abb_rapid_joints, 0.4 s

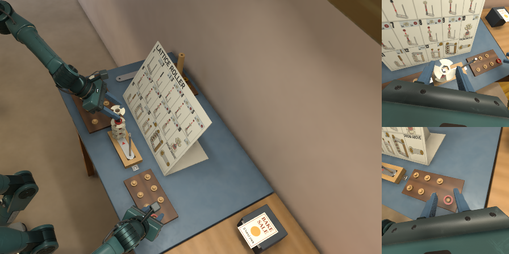R joints 105 79 -121 97 -71 31 -25, 537 -391 74, 61 35 -71, 50 -87 0, 40. L joints 108 20 -105 97 -113 51 60, 566 -32 186, 61 -35 -71, -50 -86 0, 51. Torso joints 318. Base. Camera 310 -730 1131, 39 45 -81, 85 -50 13
T_ROB_R: MoveAbsJ [105.2,78.7,-120.8,96.7,-71.0,30.9,-24.6], vmax, fine, tool0;
T_ROB_R: g_MoveTo 39.5;
T_ROB_L: MoveAbsJ [107.8,20.5,-104.7,97.1,-112.8,50.9,59.8], vmax, fine, tool0;
T_ROB_L: g_MoveTo 50.6;
Set_torso [318.5];
Set_base [0.0,0.0,0.0];

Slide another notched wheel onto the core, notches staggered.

T_ROB_R: MoveAbsJ [104.7,78.5,-120.9,96.5,-71.0,30.3,-24.8], vmax, fine, tool0;
T_ROB_L: MoveAbsJ [107.4,20.2,-105.0,97.1,-113.9,51.4,61.4], vmax, fine, tool0;
T_ROB_L: g_MoveTo 40.8;
